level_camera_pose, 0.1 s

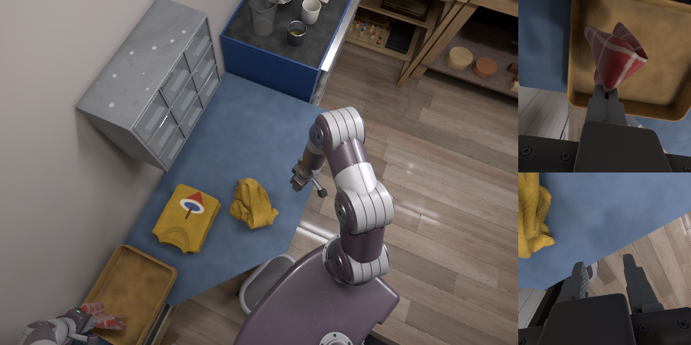R 157 1034 316, 0 100 1, 70 0 71, 44. L -524 996 -149, 1 100 0, 42 0 91, 3. Base. Camera 1957, 0 94 33, 100 0 0
R539758329500600501570500571044 L369749213501600500542500591003 B500500500

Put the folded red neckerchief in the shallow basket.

L367753210501600500542500591000
